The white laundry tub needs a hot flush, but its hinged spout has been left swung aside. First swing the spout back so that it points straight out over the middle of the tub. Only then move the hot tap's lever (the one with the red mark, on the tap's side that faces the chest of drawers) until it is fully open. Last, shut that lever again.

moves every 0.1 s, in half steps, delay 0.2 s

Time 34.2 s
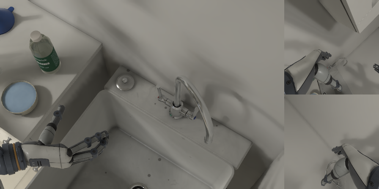C566 R459721332555525580583497444096t515488623i521606624m504606625r487607622l472604602e418761262 L369749423569522431428507431096t515512623i521394624m504394625r487393622l472396602e278788411

hold
R500504500 L500504500
R500518500e500518500 L500518500e500518500
R500534500e500534500 L500534500e500534500
R500548500e498546499 L500548500e498546499
R500552500e497550498 L500554500e498548496
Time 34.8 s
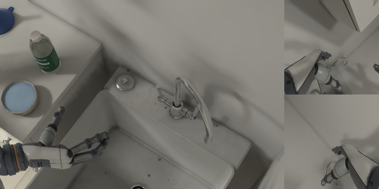C566 R458726332555525580583497444096t515488623i521606624m504606625r487607622l472604602e418765262 L368753423569522431428507431096t515512623i521394624m504394625r487393622l472396602e278792411

R500548500e498548499 L500550500e499546497
R500540500e500542500 L500540500e500540500
R500540500e500538500 L500538500e502538501
R500540500e500540500 L500538500e502540501
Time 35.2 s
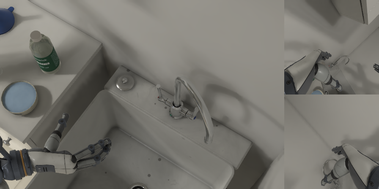C566 R458736332555525580583497444096t515488623i521606624m504606625r487607622l472604602e418775262 L369764423569522431428507431096t515512623i521394624m504394625r487393622l472396602e277802410

R500536500e502536501 L500536500e502538501
R500528500e505530503 L500528500e501532506
R500514500e505516503 L500514500e501518506
hold
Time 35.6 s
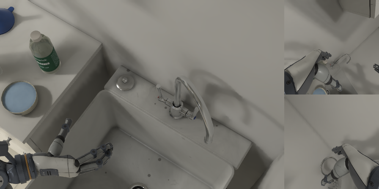C566 R458744332555525580583497444096t515488623i521606624m504606625r487607622l472604602e418783262 L369771423569522431428507431096t515512623i521394624m504394625r487393622l472396602e277810411

hold
hold
hold
hold
R503502499
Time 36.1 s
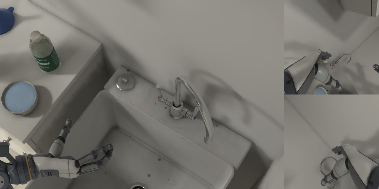C566 R459744332555525580583497444096t515488623i521606624m504606625r487607622l472604602e418783262 L369772423569522431428507431096t515512623i521394624m504394625r487393622l472396602e278811411

R510502499502500501500
R519504501502500504500
R529506500501500506500
R540510498501502506500e503510507
R550516497502502508500e505516511
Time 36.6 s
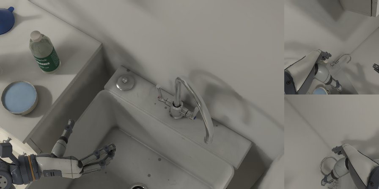C566 R461744332554525580583499444096t515488623i521606624m504606625r487607622l472604602e418784262 L369772423569522431428507431096t515512623i521394624m504394625r487393622l472396602e278811411

R559520498503502509500e505518511
R569528498503502509500e504516512
R576536498503502509500e502518511
R579544500501502510500e504518512
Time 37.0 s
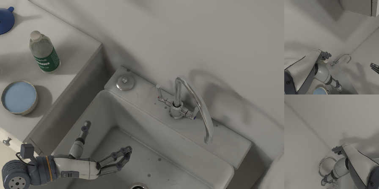C566 R473748331553527580582504443096t515488623i521606624m504606625r487607622l472604602e419787265 L369772423569522431428507431096t515512623i521394624m504394625r487393622l472396602e278811411

R581552501499504512500e508518520
R583562502498504511500e507522519
R582568504496502509500e507520522
R578574506494502508500e507518522
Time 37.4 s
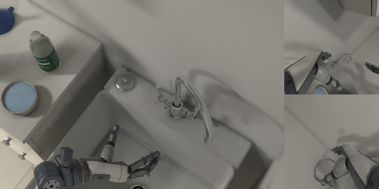C566 R490759332552531579581511442096t515488623i521606624m504606625r487607622l472604602e420791268 L368772423569522431428507431096t515512623i521394624m504394625r487393622l472396602e277811411

R573578510491502506500e509516525
R569580512489502505500e510514528
R559576513488502504500e510512528
R553578514486500503500e510510528
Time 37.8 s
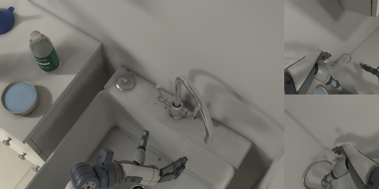C566 R507775333551539577580513441096t515488623i521606624m504606625r487607622l472604602e422794273 L369772423569522431428507431096t515512623i521394624m504394625r487393622l472396602e278810411

R546572514486500503500e510508528
R539562514486498500500e508506524
R533556512486498500500e507502522
R525548509487498498500e507502519
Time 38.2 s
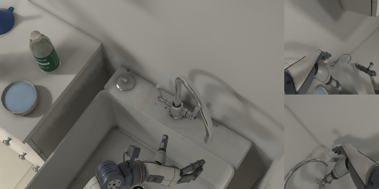C566 R518791336549548573580509440096t515488623i521606624m504606625r487607622l472604602e424796279 L369772423569522431428507431096t515512623i521394624m504394625r487393622l472396602e278811411

R522538507488498497500e505504518
R517532507489500498500e504502515
R511522505493500500500
R506514502
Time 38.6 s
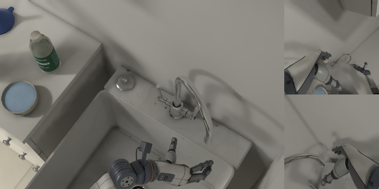C566 R523801338549554569581502442096t515488623i521606624m504606625r487607622l472604602e426796283 L369772423569522431428507431096t515512623i521394624m504394625r487393622l472396602e278811411

hold
R500500500498500499500
R500500500
hold
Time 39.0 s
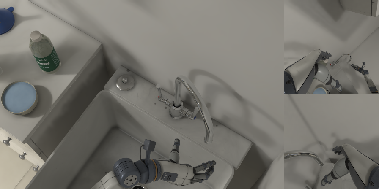C566 R524804338548556567581500442096t515488623i521606624m504606625r487607622l472604602e426797284 L369772423569522431428507431096t515512623i521394624m504394625r487393622l472396602e278811411

Rt500501500i500499500m500499500r500499500l500499500
R502500501t500504501i500498501r500497500l500498501
R502500504t500516504i500491503m500493501r500494500l500496502
R506500506t500504501i500496501m500495500l500498501
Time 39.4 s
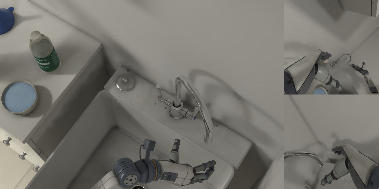C566 R524804338549556567581500442096t515490623i521604625m504606625r488605622l472603603e426797284 L369772423569522431428507431096t515512623i521394624m504394625r487393622l472396602e278811411

R509502508t500502500m500501500r500495500l500496502
R511502509t500506501i500498501m500502500
R511504509t500501500i500497500m500496500r500497500l500497502
R512504511t500499499i500497499m500492499r500496500l500497502
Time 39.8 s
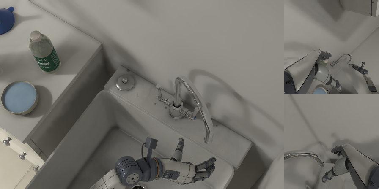C566 R526804340548556567581500442090t515497625i521599626m504603626r488599622l472599605e427797287 L369772423569522431428507431096t515512623i521394624m504394625r487393622l472396602e278811411

R513504513t500498499i500498499m500495500r500496500l501500500
R513502513t500504499i500498499m500495500r500495500l501497501
R513502513t500503499i500495500m500495500r500495500l500495502
R513504513i500495500m500495500r500495500l500495502
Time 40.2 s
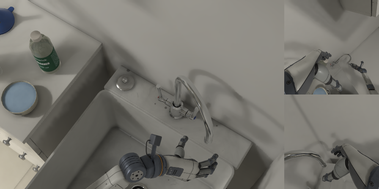C566 R529805343548556567581500442082t515499625i521595625m504596625r488594622l473595607e428797292 L369772423569522431428507431096t515512623i521394624m504394625r487393622l472396602e278811411

R513504516t500503500i500495500m500495500r500496500l499498501
R513504516t500505500i500495500m500495500r500495500l500497500
R513504513t500505500i500495500m500495500r500495500l500497500
R511504512t500504500i500495500m500495500r500495500l500496500
